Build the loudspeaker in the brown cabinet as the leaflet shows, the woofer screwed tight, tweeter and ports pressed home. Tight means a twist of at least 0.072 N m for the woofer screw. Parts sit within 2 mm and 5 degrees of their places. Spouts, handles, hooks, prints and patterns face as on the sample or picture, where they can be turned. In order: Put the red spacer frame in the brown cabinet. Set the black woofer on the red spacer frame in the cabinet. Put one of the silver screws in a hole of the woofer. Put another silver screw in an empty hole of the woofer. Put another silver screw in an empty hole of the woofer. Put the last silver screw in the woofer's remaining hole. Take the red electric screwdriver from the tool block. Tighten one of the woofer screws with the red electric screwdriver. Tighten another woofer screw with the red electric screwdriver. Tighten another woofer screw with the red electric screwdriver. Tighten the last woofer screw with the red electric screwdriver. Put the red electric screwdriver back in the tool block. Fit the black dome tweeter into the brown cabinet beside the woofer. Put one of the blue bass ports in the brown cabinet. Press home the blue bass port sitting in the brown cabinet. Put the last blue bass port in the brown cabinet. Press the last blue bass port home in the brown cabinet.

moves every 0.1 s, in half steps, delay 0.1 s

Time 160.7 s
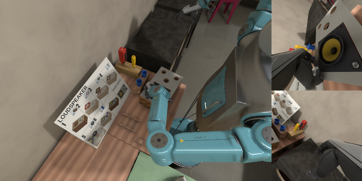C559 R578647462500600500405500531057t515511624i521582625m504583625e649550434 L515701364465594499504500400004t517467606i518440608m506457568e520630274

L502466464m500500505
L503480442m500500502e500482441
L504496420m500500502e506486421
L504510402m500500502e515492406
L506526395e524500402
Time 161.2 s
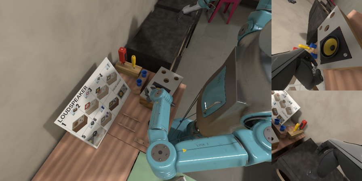C559 R578647462500600500405500531057t515511624i521582625m504583625e649550434 L515694353464593499504500400004t517467606i518439608m506457572e519625262

L504538395e533506402
L503546398e539508410
L504548400e545508414
L504548400e547504420
L504548400e550500425
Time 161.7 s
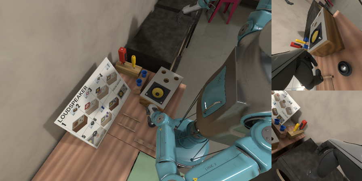C559 R578647462500600500405500531057t515511624i521582625m504583625e649550434 L516704326465594499504500400004t517467606i518439608m506457574e528627237

L503550398e551498432
L504548400
L504544406499500498500
L504538420
L502530440
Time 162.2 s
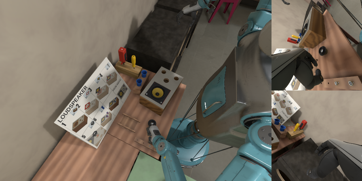C559 R578647462500600500405500531057t515511624i521582625m504583625e650551434 L517716300465594499504500400004t517467606i518439608m506457574e541626220

L502520460
L499510478
L500504491
hold
hold
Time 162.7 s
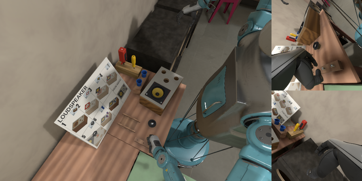C559 R578647462500600500405500531057t515511624i521582625m504583625e650550434 L517721291465594499504500400004t517467606i518439608m506457574e546626216

hold
hold
hold
L499500503
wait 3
L500506500
L499512498502500499500
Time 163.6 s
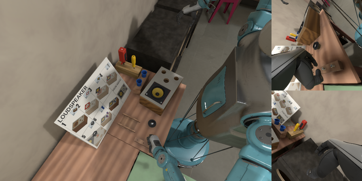C559 R578647462500600500405500531057t515511624i521582625m504583625e649550434 L517721291465594498504500400004t517467606i518439608m506457574e546626216

L497522499
L497528499
L500526500
L500516500
L500508500
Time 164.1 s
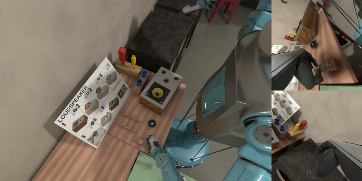C559 R578647462500600500405500531057t515511624i521582625m504583625e649550434 L517726291466594499504500400004t517467606i518439608m506457574e546630217

hold
hold
Lt500498500i500503500
Lt500495500i500505500
Lt500496500
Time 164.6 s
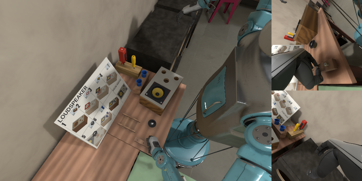C559 R578647462500600500405500531057t515511624i521582625m504583625e649550434 L517727291466594499504501400002t517466606i518440608m506457574e547631218

L500500500i500505500
Lt500502499i500501499
Lt501500498i501503498m500500499
Lm500500497
Lt500497499
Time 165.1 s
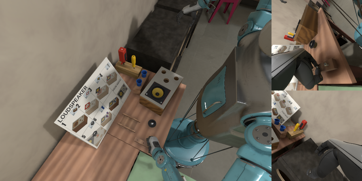C559 R578647462500600500405500531057t515511624i521582625m504583625e649550434 L517727291466594499504501400000t518465606i519444607m506457573e547631218

Lm500500497
Lm500500497
Li500502499m500500497
Lt501498499m500500497
L500494500
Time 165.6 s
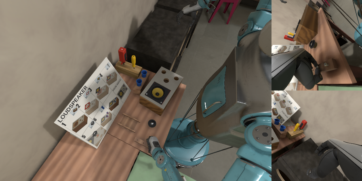C559 R578647462500600500405500531057t515511624i521582625m504583625e649550434 L517727291466594499504501400000t517464606i519444607m506457568e547631218

L500486500m500499498
L502470504
L504456509500502500500
L511448524500504500500
L520450546500504500500
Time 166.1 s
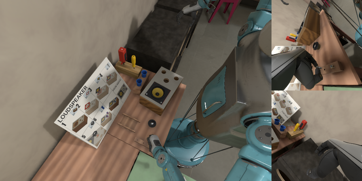C559 R578647462500600500405500531057t515511624i521582625m504583625e649550434 L518720292465594500503501400000t518464606i519444607m506456566e546627216

L528450568499506498500
L534448581499508498500e461494535
L536446587500508500500e454496544
L536448587500508500500e454502549
L537446589500508500500e453506556
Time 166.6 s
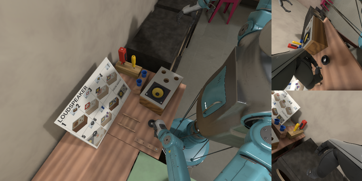C559 R578647462500600500405500531057t515511624i521582625m504583625e649550434 L526707311466594501497500400000t518464606i519444607m506456566e538624223

L537446589500510500500e452504565
L537446589502510499500e454502573
L537448589502508499500e454500584
L539458592500508500500
L540472596500510500500
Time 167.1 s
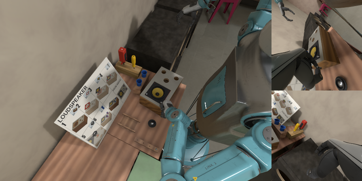C559 R578647462500600500405500531057t515511624i521582625m504583625e649550434 L535693334466594504489500401000t518464606i519444607m506456566e526625240

L541486598500510500500
L542498599500510500500e481520616
L541506598503508501500e491520613
L539514592503508501500e502522604
L533518579500508500500e510524585
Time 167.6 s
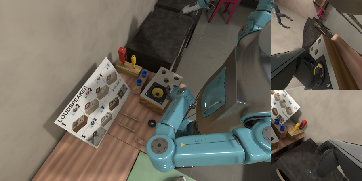C559 R578647462500600500405500531057t515511624i521582625m504583625e649550434 L546691359466594507481500402000t518464606i519444607m506456566e520629269

L524522559500506500500e512522562
L516524537
L507522516502502499500
L502518505
hold
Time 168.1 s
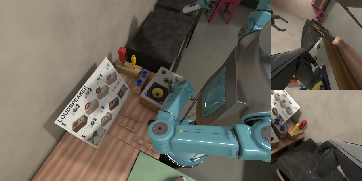C559 R578647462500600500405500531057t515511624i521582625m504583625e649550434 L551697371467594508478500403000t518464606i519444607m506456566e522634284

hold
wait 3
L499500498
hold
hold
hold
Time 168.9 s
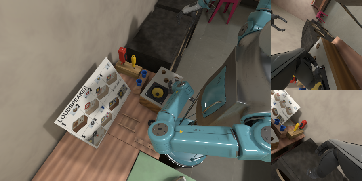C559 R578647462500600500405500531057t515511624i521582625m504583625e649550434 L551698370467594508477501403000t518464606i519444607m506456566e522635283

L500502500499500498500
L498504501498500496500
L498508501498500495500
L498508501498500495500
L499508503498500496500
L497506503
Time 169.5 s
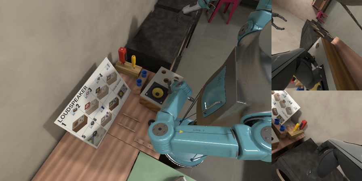C559 R578647462500600500405500531057t515511624i521582625m504583625e649550434 L551699371470595507478500403000t518464606i519444607m506456566e522635283

L499506503
L500506500
L502504499
hold
hold
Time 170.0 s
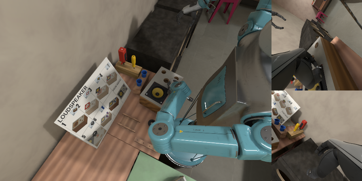C559 R578647462500600500405500531057t515511624i521582625m504583625e649550434 L550700371471595507478500403000t518464606i519444607m506456566e523636284

hold
hold
L502502499
L501504497499500498500
L500506500
L498506501
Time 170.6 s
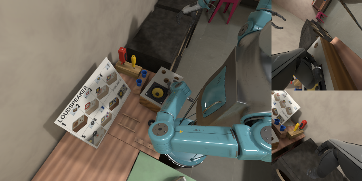C559 R578647462500600500405500531057t515511624i521582625m504583625e649550434 L551701371471596506478500403000t518464606i519444607m506456566e523636284

hold
L500504500
hold
hold
hold
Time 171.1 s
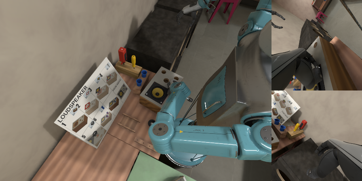C559 R578647462500600500405500531057t515511624i521582625m504583625e649550434 L551702371471596506478500403000t518464606i519444607m506456566e523636284

Lt500499500i500501500
Lt500501500i500501500
Li500499500
Lt500502500i500498500
Lt500502501i500497500
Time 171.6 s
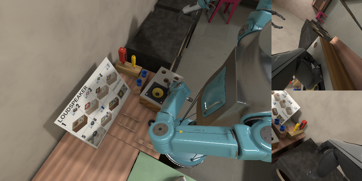C559 R578647462500600500405500531057t515511624i521582625m504583625e649550434 L551702371471596506478500403000t518465606i519444607m506456566e523636284

Lt500502500
Li499498500m500500501
Li499498500m500500503
L500494500m500501505
L500484500i500499500m500500502
L498474495t500500501m500500502
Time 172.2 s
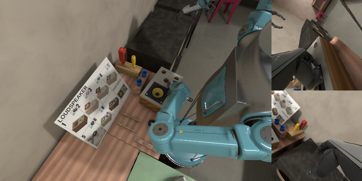C559 R578647462500600500405500531057t515511624i521582625m504583625e649550434 L551702371471596506478500403004t518467606i518440608m506456568e523636284

L495464485m500500502
L488464464
L483476437501500502500m500500502
L475488415m500500502e491476412
L471496399m500500502e497472394
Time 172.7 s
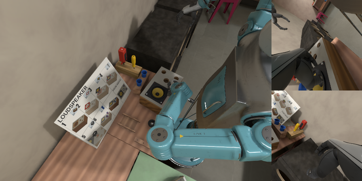C559 R578647462500600500405500531057t515511624i521582625m504583625e649550434 L548694364471595507478500403004t518467607i518439608m506457571e520631276

L470500393m500500502e507472383
L469502391501500502500e520472377
L469512391
L470524393
L472538397498500501500
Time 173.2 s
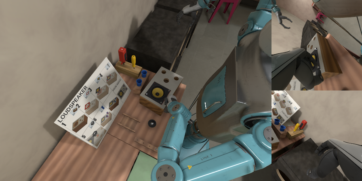C559 R578647462500600500405500531057t515511624i521582625m504583625e649550434 L541694336470595508477501403004t518467607i518439608m506457574e524624246

L471548401499500503500
L472556403
L472558403
L472556403
L473556405499500503500
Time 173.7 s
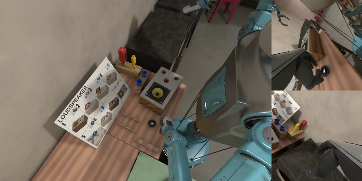C559 R578647462500600500405500531057t515511624i521582625m504583625e649550434 L533707310468595508477500403004t518467607i518439608m506457574e537622223

L474552411
L478546422
L482534440
L489522461
L493512479
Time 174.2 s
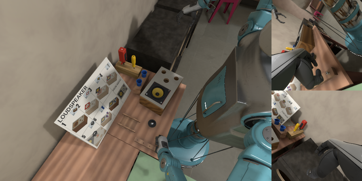C559 R578647462500600500405500531057t515511624i521582625m504583625e649550434 L527719289467594508477500403004t518467607i518439608m506457574e545620215

hold
L499502498
hold
hold
L501506502501500502500
L501514502
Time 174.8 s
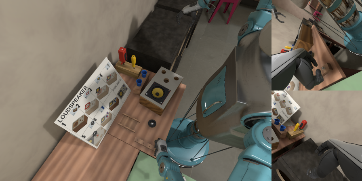C559 R578647462500600500405500531057t515511624i521582625m504583625e649550434 L526720286467594507477500403004t518467607i518439608m506457574e545619215

L500524500
L499528503
L500526500
L500518500
L500508500
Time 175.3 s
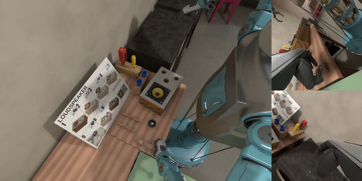C559 R578647462500600500405500531057t515511624i521582625m504583625e649550434 L526726287467594508477500403004t518467607i518439608m506457574e546625216

hold
hold
Lt500497500i500503500
Lt500495500i501505500
hold
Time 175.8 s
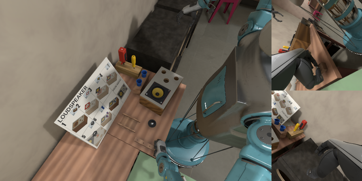C559 R578647462500600500405500531057t515511624i521582625m504583625e649550434 L526727287467594508477500403002t518466607i518440608m506457574e546626216

Li501505500
Lt500502499i500501499
Lt500500498i500502498m500500498
Lt500499498m500500497
Lt500497498i500503499m500500497
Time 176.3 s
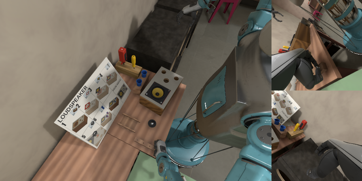C559 R578647462500600500405500531057t515511624i521582625m504583625e649550434 L526727287467594508477500403000t518465606i519444607m506457573e546626216

Lm500500497
Lm500500497
Lm500500497
Lt500498500i500501500m500500497
L500496500
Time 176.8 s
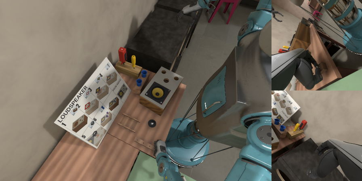C559 R578647462500600500405500531057t515511624i521582625m504583625e649550434 L526727287467594508477500403000t518464605i519444607m507457568e546626216

L500486500m500499500
L500470504
L500456511500502500500
L501450528500506500500
L501452552500512500500
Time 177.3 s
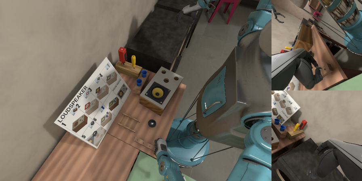C559 R578647462500600500405500531057t515511624i521582625m504583625e649550434 L526720288467594508476500403000t518464606i519444608m507456567e545621215

L503454575500516500500
L505454590500520500500i501503499
L506452596500522500500
L504452597500522500500
L504452597500522500500
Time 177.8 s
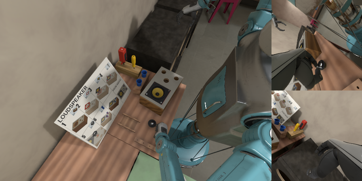C559 R578647462500600500405500531057t515511624i521582625m504583625e649550434 L527708309468594514461500408000t517464606i519445608m507456568e532614227

L503452600500524500500
L505450599500524500500
L505450599500522500500
L505454599502522499500
L504462601502524499500
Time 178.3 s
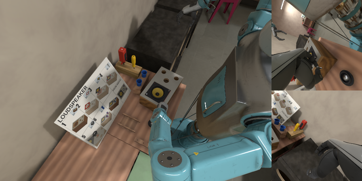C559 R578647462500600500405500531057t515511624i521582625m504583625e649550434 L529695335471594519443500418000t517464606i519445608m507456568e519600254

L503472606500524500500
L504484608500524500500
L505496609500524500500e525476635
L505502609500526500500e531498624
L505508605500524500500e533516608
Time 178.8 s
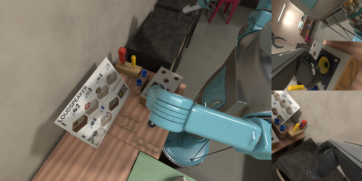C559 R578647462500600500405500531057t515511624i521582625m504583625e649550434 L530690363477594525427500432000t517464606i519445608m507456568e521587290

L505516601503524501500e529534590
L504520588503520501500e525548570
Re501502502 L501522567500514500500t501498499i500502498e517548549
L501524541500508500500t501497499i500503498e510542528
L498520521m500500499e502532510
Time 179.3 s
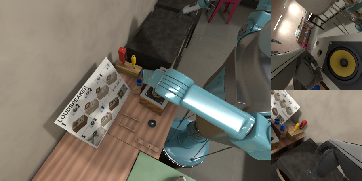C559 R578647462500600500405500531057t515511624i521582625m504583625e650551434 L531695385482594528416500446000t518464606i519445608m507456568e528596313

L500520504
Lt500498499i500502499
hold
Lm500500501
L500500500500502500500
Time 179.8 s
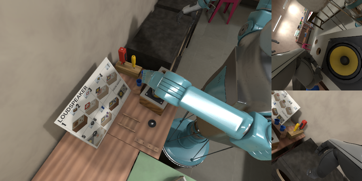C559 R578647462500600500405500531057t515511624i521582625m504583625e649550434 L531698386481594529416500446000t518464606i519445608m507456567e528601314

L500500500
hold
hold
L499504503
L497508503
L498510505e499516503
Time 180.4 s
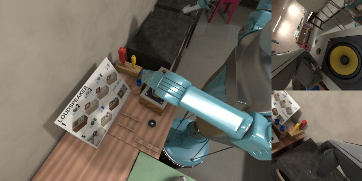C559 R578647462500600500405500531057t515511624i521582625m504583625e649550434 L531698387482594529415500447000t518464606i519445608m507456568e528601314

L498508505e497516497
L499506503e495514494
L500506500e499506498
Le499504498
hold
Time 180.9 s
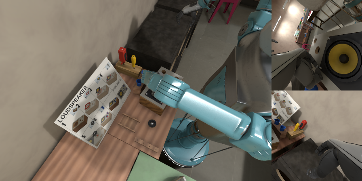C559 R578647462500600500405500531057t515511624i521582625m504583625e649550434 L530700387482594529415500447000t518464606i519445608m507456568e528604314

hold
hold
hold
hold
L503500501
hold
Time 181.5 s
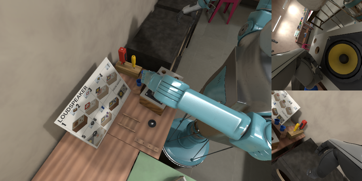C559 R578647462500600500405500531057t515511624i521582625m504583625e649550434 L530700387482594529415500447000t518464606i519445608m507456568e528605314

hold
hold
L499502498497500499500
L499504498e498506496
L498506501e497514497
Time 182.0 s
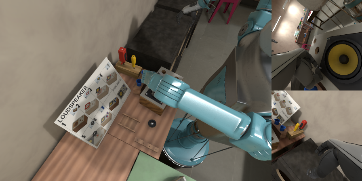C559 R578647462500600500405500531057t515511624i521582625m504583625e649550434 L531701387482594528415500447000t518464606i519445608m507456568e528605314

L498506501e496514495
hold
L500504500
hold
hold
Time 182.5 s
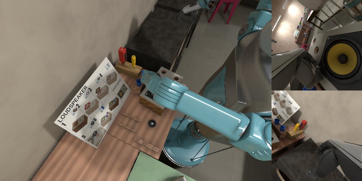C559 R578647462500600500405500531057t515511624i521582625m504583625e649550434 L530702387482594528415500447000t518464606i519445608m507456568e528607313

hold
Lt501498500
Lt500499500i500501500
Lt500501500i500499500
Li500498500
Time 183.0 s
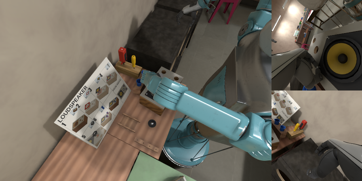C559 R578647462500600500405500531057t515511624i521582625m504583625e649550434 L530702387482594528415500447000t517465607i519445608m507456568e528607313

Lt500502500i500498500
Lt500503500i499497500
hold
Li500498500
Lt501499500i500497500m500500502
